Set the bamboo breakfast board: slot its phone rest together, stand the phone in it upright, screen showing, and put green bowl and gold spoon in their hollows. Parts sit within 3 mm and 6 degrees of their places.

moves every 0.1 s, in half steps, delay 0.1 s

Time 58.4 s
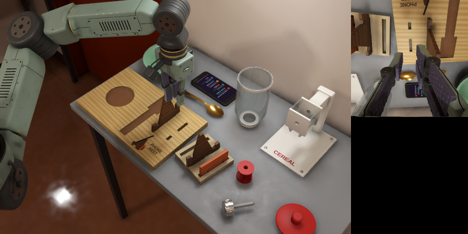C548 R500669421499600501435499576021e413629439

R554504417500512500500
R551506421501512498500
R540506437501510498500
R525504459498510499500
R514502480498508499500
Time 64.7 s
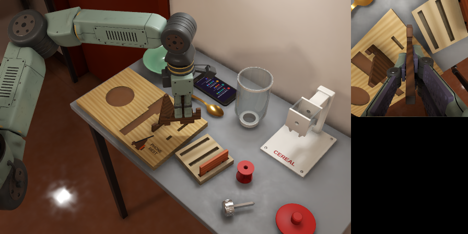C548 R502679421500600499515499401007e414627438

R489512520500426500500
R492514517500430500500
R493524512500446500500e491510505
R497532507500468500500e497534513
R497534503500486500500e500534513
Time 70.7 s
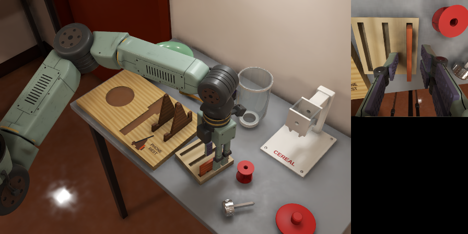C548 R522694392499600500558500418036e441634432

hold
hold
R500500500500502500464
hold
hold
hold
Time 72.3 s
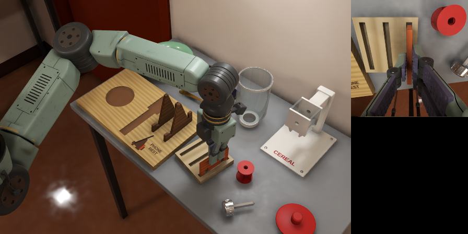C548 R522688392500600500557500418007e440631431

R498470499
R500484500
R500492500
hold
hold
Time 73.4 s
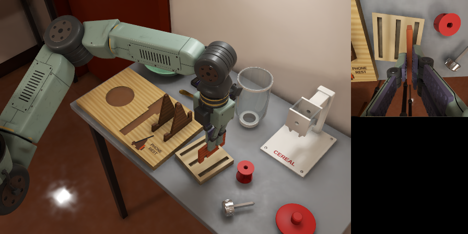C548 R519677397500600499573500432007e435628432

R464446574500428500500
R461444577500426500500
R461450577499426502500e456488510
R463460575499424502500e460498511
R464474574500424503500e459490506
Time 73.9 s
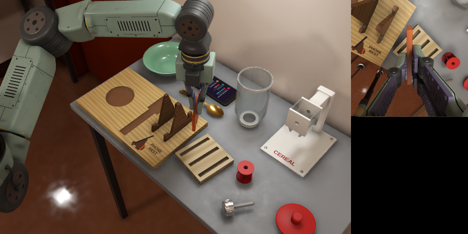C548 R510664415501600499599499486007e424623434

R467488566502426501500
R472502557500426500500
R477526548500428500500e473520514
R481546539500436500500e478536521
R490568525500458500500
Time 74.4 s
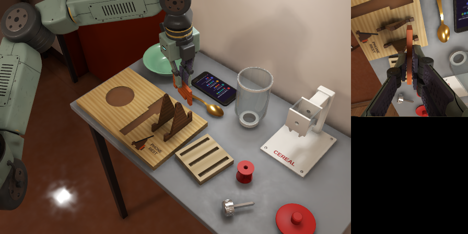C548 R501664433501600499581500559007e412625437

R496574512500478500500
R497560503
R499538502
R500520500
hold
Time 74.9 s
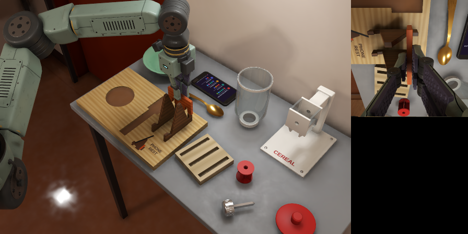C548 R500679436501600499571500570007e410630440

R500502500
hold
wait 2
R500502500
R500508500
R500514500
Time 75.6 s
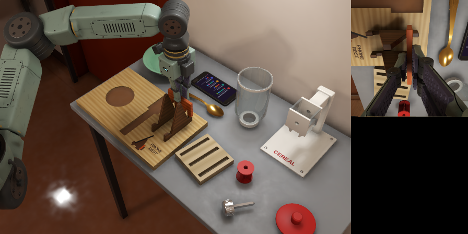C548 R500681436501600499571500570007e410630440

R500518500
R500522500
R500524500
R500526500
R500526500
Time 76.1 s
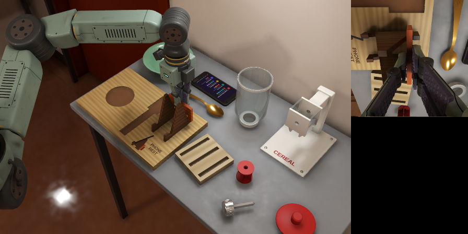C548 R500687436501600499571500570007e410633441

R500520500
R500516500
R500510500
R500506500
hold
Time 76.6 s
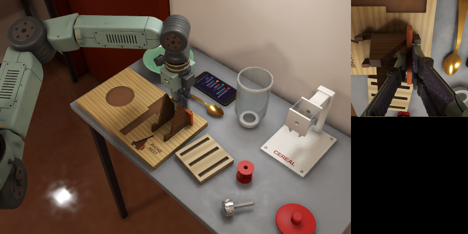C548 R500690436501600499571500570007e410634441

hold
R500502500500500500515
hold
hold
hold
hold
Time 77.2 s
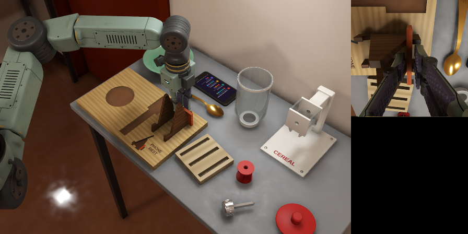C548 R500691436501600499571500570022e410634441

hold
R500492500
R500480500
R500462500
R500446500
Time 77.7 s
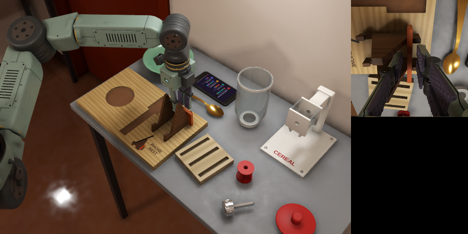C548 R500689436501600499571500570022e410633441

R500446503500508500500
R503462505500524500500
R507480508500546500500e513512503
R511492512500568500500
R513498518502582501500
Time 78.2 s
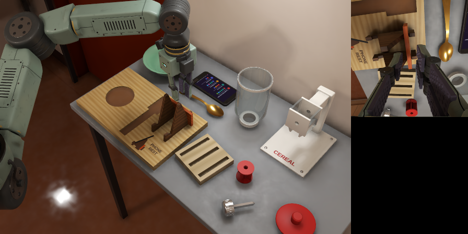C548 R501678437501600499583500556022e411630440

R513502518502584501500
R515504520500588500540
R518506522500586500540
R520508526501588498540
R523510526501588498540
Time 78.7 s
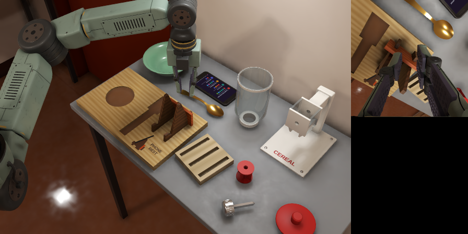C548 R506678443500600499596500472030e418637441

R525514530503586500540
R526516534503586500540
R528518538500588500540
R530520539500586500534
R534522540501588498500
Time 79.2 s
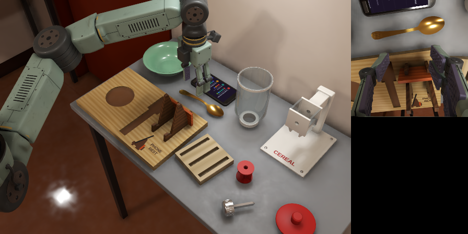C548 R513682452499600499545500411073e427642440

R537524543501586498500
R539528550501588498500
R540532553501588498500
R539530550501586498500
R538528546501580498500
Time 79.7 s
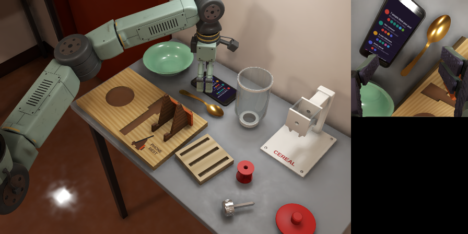C548 R523690465499600499466499406094e441647435

R530522537501566498500
R516512521501544498500
R508504509501526498500
R505502504501512498500
hold
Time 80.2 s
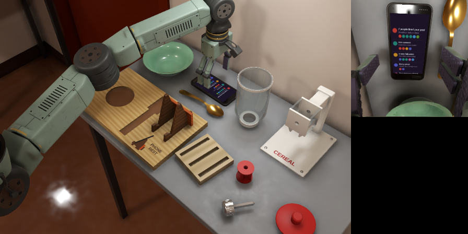C548 R528694471500600499429499430094e449648431

hold
hold
R500512500
R500528500
R497542500
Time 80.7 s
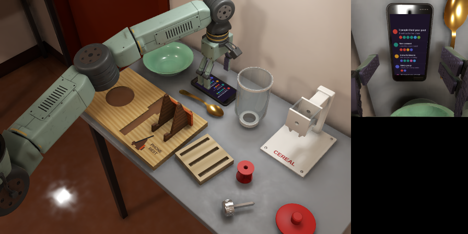C548 R529697471500600500428500431094e449650432

R498550499
R500542500
R500530500
R500514500
hold
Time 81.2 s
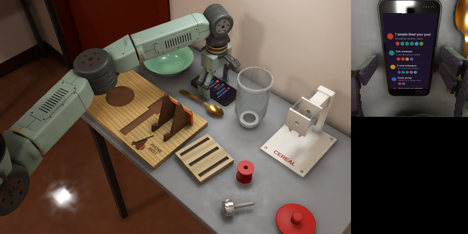C548 R528706471500600500428500431094e447654434

hold
R500500500500500500478
hold
hold
hold
hold
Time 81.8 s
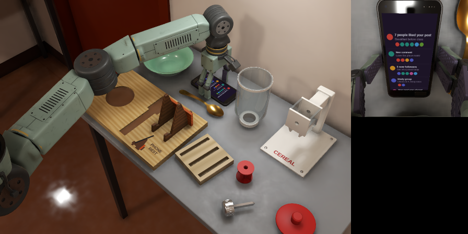C548 R528706471500600500428500431080e447654434

hold
hold
hold
R500498500500500500490
R500488500
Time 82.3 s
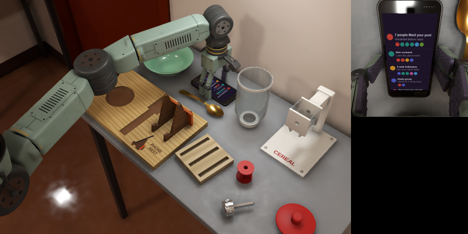C548 R528706471500600500428500431079e447654434

R500474500
R500456500
R500446500
R500452500
R500468497
